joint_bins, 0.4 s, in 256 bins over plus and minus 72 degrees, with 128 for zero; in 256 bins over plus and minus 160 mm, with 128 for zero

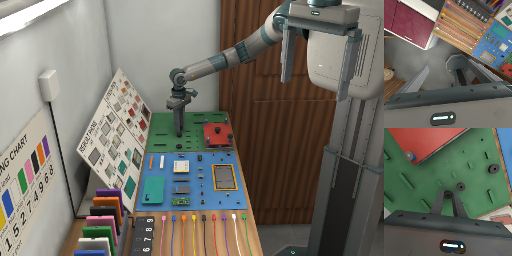R joints -38 51 30 90 -121 76 56, 232 -719 26, 0 -1 -100, 97 24 0, 25. L joints 116 37 -88 112 -64 98 -103, 500 152 562, 0 0 -100, 0 -100 0, 128. Torso joints 938. Base. Camera 1152 577 843, -54 -70 -46, -79 62 -2

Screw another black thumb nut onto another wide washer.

107 127 147 147 134 134 110 0 128 128 128 128 128 128 128 255 128 128 128 128
